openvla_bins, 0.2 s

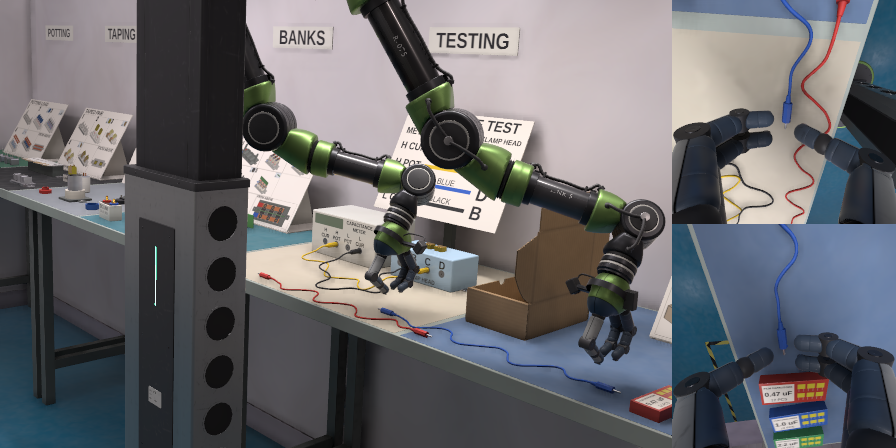R 452 231 1394, -1 97 23, 75 -15 65, 20, tips 0 -19 130, 12 18 131, -12 18 131. L 117 145 1751, -1 97 24, -75 15 -64, 20, tips 0 19 129, 12 -18 131, -12 -18 130. Base. Camera 528, 5 -98 -19

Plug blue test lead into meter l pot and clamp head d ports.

128 128 129 128 128 128 41 128 128 128 128 128 128 128 128 128 128 129 128 128 128 128 41 128 128 128 128 128 128 128 128 128 128 128 128
